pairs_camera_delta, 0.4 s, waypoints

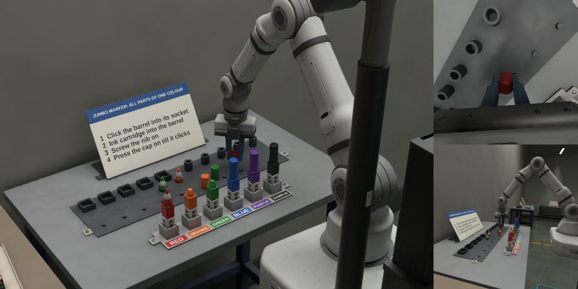R 53 32 1944, 1 87 50, 98 9 -17, 22. Base. Camera 1036, -1 -87 -49

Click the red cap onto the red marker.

position x=-54 y=-17 z=-121 rotation rx=+0.0 ry=-22.6 rz=-13.0 grip=-22
